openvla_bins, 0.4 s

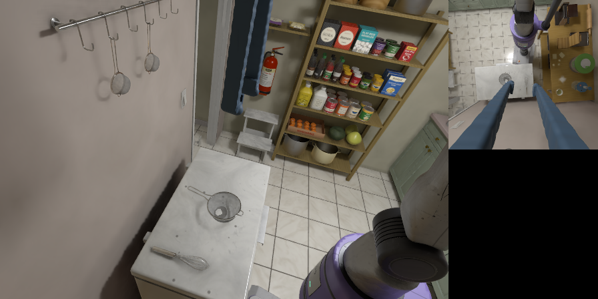R 39 -126 530, -9 75 65, -44 56 -70, 74. Camera 1112, 12 -75 -66

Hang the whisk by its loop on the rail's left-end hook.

96 178 177 127 126 124 65
